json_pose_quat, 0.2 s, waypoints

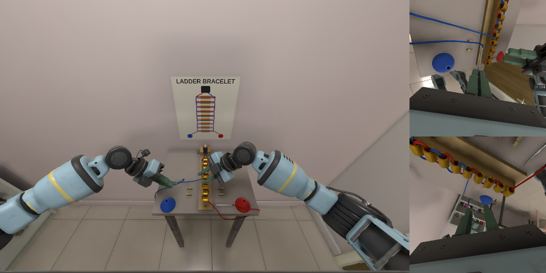R 460 7 127, 0 70 -71, -80 -43 -42, 26. L 427 138 132, -2 -66 -75, -7 -75 66, 3. Base. Head 0 40. Camera 138 0 620, 77 0 -64, 0 -100 0
{"right": {"position": [0.460, 0.007, 0.127], "rotation": [0.339, -0.828, 0.414, 0.169], "gripper": 0.026}, "left": {"position": [0.427, 0.138, 0.132], "rotation": [0.353, 0.935, -0.035, 0.001], "gripper": 0.003}, "base": [0.000, 0.000, 0.000], "head": [0.000, 0.699]}

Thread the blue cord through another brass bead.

{"right": {"position": [0.453, 0.050, 0.116], "rotation": [0.347, -0.848, 0.371, 0.151]}, "left": {"position": [0.432, 0.092, 0.120], "rotation": [0.382, 0.924, 0.000, 0.003], "gripper": 0.000}}
